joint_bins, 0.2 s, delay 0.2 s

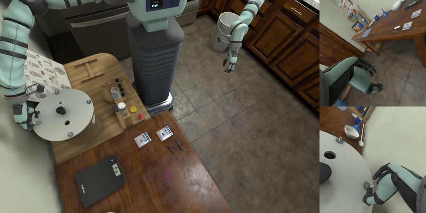R joints 48 94 -87 58 143 -28 -12, 402 -723 237, 0 0 -100, 91 -42 -1, 16, tips 14 19 90, 14 59 91, 5 37 62. L joints 62 86 -87 125 49 -45 78, 411 288 223, 0 0 -100, -97 26 0, 32, tips 13 -17 104, 17 -61 105, 3 -62 105. Torso joints 355. Base. Camera 788 -346 868, -38 23 -90, 38 92 7

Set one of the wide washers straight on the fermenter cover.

122 124 134 122 135 126 120 55 128 128 128 128 128 128 128 128 128 128 128 128 128 128 128 128 104 128 128 128 128 128 128 128 128 128 128 128 128 128
